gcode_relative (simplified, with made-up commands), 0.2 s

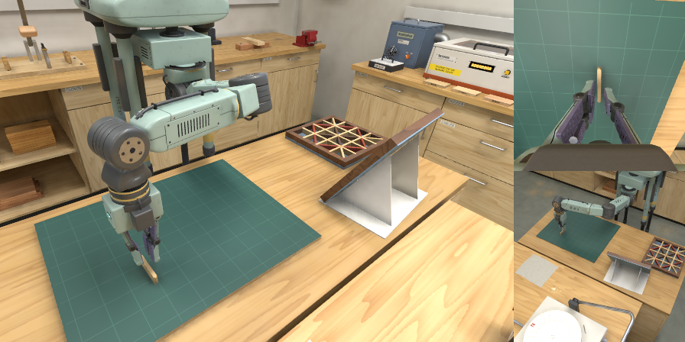R 689 -341 69, 0 0 -100, 5 -100 0, 15. Base. Camera 1146 -441 548, -65 53 -55, 61 79 4

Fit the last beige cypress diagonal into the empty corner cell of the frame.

G91 G1 X-0.1 Y-0.1 Z-7.5
